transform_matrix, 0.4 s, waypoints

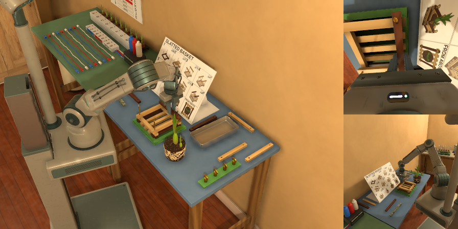R 495 68 79, 0 1 -100, 96 29 0, 17. Base. Camera 55 -1263 1298, 24 71 -66, 94 -33 -2
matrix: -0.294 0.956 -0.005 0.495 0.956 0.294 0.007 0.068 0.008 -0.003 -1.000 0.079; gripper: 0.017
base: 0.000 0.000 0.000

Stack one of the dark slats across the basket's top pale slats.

matrix: -0.294 0.956 -0.005 0.495 0.956 0.294 0.009 0.068 0.010 -0.002 -1.000 0.079; gripper: 0.030
